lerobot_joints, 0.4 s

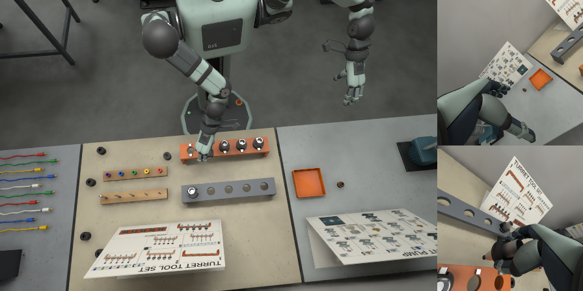R joints 133 1 40 114 60 1 48, 490 -140 197, 0 0 -100, 78 -63 0, 39, tips 13 14 104, 20 65 105, 5 65 105, -8 36 48. L joints 156 -14 -59 124 -56 -11 -15, 430 346 354, 0 0 -100, -100 0 0, 81, tips 13 10 103, 18 -89 104, 3 -89 105, -11 -90 102. Torso joints 759. Base. Camera 785 -162 1087, -33 7 -94, 23 97 0
{"right_j1.pos": 132.6, "right_j2.pos": 1.2, "right_j3.pos": 39.5, "right_j4.pos": 113.8, "right_j5.pos": 60.3, "right_j6.pos": 0.8, "right_j7.pos": 48.2, "right_grip.pos": 48, "right_thumb_x.pos": 12.6, "right_thumb_y.pos": 13.8, "right_thumb_z.pos": 104.4, "right_index_x.pos": 20.5, "right_index_y.pos": 65.1, "right_index_z.pos": 105.4, "right_middle_x.pos": 5.0, "right_middle_y.pos": 65.0, "right_middle_z.pos": 105.0, "right_ring_x.pos": -8.2, "right_ring_y.pos": 35.7, "right_ring_z.pos": 47.5, "left_j1.pos": 155.7, "left_j2.pos": -14.4, "left_j3.pos": -59.0, "left_j4.pos": 123.8, "left_j5.pos": -56.0, "left_j6.pos": -11.0, "left_j7.pos": -15.0, "left_grip.pos": 100, "left_thumb_x.pos": 12.6, "left_thumb_y.pos": 10.3, "left_thumb_z.pos": 103.3, "left_index_x.pos": 17.7, "left_index_y.pos": -89.0, "left_index_z.pos": 104.3, "left_middle_x.pos": 3.4, "left_middle_y.pos": -89.5, "left_middle_z.pos": 105.3, "left_ring_x.pos": -10.5, "left_ring_y.pos": -90.1, "left_ring_z.pos": 102.1, "t1.pos": 759.3, "forward.pos": 0.0, "left.pos": 0.0, "turn_left.pos": 0.0}

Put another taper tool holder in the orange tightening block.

{"right_j1.pos": 125.7, "right_j2.pos": -5.4, "right_j3.pos": 43.2, "right_j4.pos": 115.6, "right_j5.pos": 68.5, "right_j6.pos": -5.2, "right_j7.pos": 72.6, "right_grip.pos": 30, "right_thumb_x.pos": 14.6, "right_thumb_y.pos": 38.6, "right_thumb_z.pos": 98.2, "right_index_x.pos": 18.8, "right_index_y.pos": 51.5, "right_index_z.pos": 102.9, "right_middle_x.pos": 4.9, "right_middle_y.pos": 52.3, "right_middle_z.pos": 101.4, "right_ring_x.pos": -8.2, "right_ring_y.pos": 34.9, "right_ring_z.pos": 48.1, "left_j1.pos": 155.6, "left_j2.pos": -14.4, "left_j3.pos": -59.0, "left_j4.pos": 123.8, "left_j5.pos": -56.0, "left_j6.pos": -10.9, "left_j7.pos": -15.1, "left_grip.pos": 100, "left_thumb_x.pos": 12.6, "left_thumb_y.pos": 10.3, "left_thumb_z.pos": 103.3, "left_index_x.pos": 17.7, "left_index_y.pos": -89.0, "left_index_z.pos": 104.3, "left_middle_x.pos": 3.4, "left_middle_y.pos": -89.5, "left_middle_z.pos": 105.3, "left_ring_x.pos": -10.5, "left_ring_y.pos": -90.1, "left_ring_z.pos": 102.1, "t1.pos": 759.8, "forward.pos": 0.0, "left.pos": -0.2, "turn_left.pos": 0.0}
